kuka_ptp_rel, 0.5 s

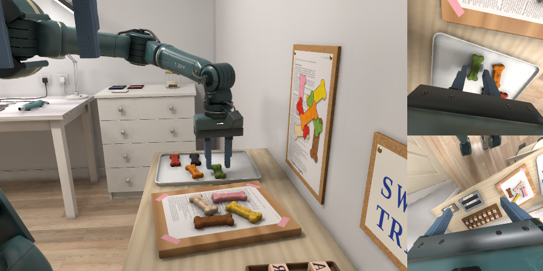R joints 125 33 -99 102 -59 94 -112, 402 -109 317, 0 0 -100, 0 100 0, 110. L joints 78 58 -92 93 -97 79 -33, 477 328 32, -1 0 -100, -93 -36 0, 35. Torso joints 414. Base. Camera 599 -361 322, -21 93 -30, 98 22 -2

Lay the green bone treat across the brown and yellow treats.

R: PTP_REL {A1 0.08, A2 -0.07, A3 0.06, A4 -0.17, A5 0.10, A6 0.14, A7 -0.05}
L: PTP_REL {A1 -1.03, A2 -0.46, A3 -0.47, A4 -0.71, A5 -0.56, A6 -1.33, A7 -0.02}
L: GRIP(15.3)
SET_torso({t1 -1.2})
